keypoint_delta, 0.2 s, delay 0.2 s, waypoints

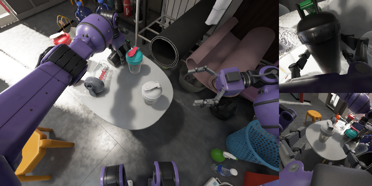R 215 421 250, -95 31 2, -4 -17 98, 127. L -136 562 583, 1 99 12, 77 7 -63, 106. Camera 1025, 0 88 47, 100 0 0

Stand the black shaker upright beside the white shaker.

R499499500502502496501502505 L500500500469497525531502475
